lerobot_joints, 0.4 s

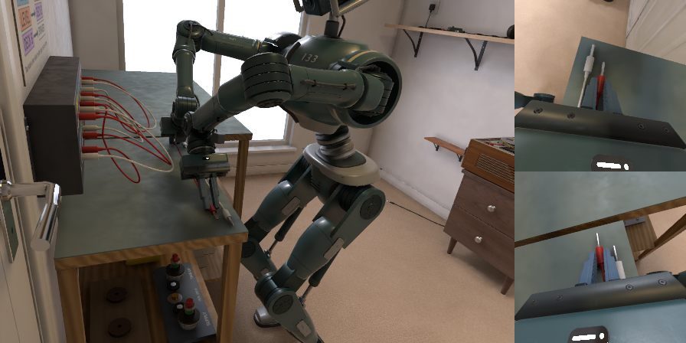R joints 101 22 -128 105 -95 99 -8, 402 -238 16, -1 -70 -71, -100 2 0, 14. L joints 98 16 -124 101 -93 102 -7, 408 198 16, 0 71 -71, 100 0 0, 13. Torso joints 316. Base. Camera 647 913 448, -40 -82 -41, -91 39 11
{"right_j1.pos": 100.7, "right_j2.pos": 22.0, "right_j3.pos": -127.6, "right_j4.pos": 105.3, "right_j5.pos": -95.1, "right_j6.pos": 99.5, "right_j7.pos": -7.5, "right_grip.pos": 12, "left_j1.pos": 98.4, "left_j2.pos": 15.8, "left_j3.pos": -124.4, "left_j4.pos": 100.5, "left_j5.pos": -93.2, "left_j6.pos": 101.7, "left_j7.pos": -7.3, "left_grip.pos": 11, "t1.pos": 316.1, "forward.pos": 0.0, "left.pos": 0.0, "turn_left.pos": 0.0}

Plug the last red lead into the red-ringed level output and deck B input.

{"right_j1.pos": 101.8, "right_j2.pos": 21.9, "right_j3.pos": -127.9, "right_j4.pos": 105.5, "right_j5.pos": -94.3, "right_j6.pos": 99.1, "right_j7.pos": -7.7, "right_grip.pos": 0, "left_j1.pos": 98.9, "left_j2.pos": 16.0, "left_j3.pos": -124.2, "left_j4.pos": 100.7, "left_j5.pos": -92.9, "left_j6.pos": 101.9, "left_j7.pos": -7.5, "left_grip.pos": 0, "t1.pos": 314.8, "forward.pos": 0.1, "left.pos": 0.0, "turn_left.pos": 0.0}
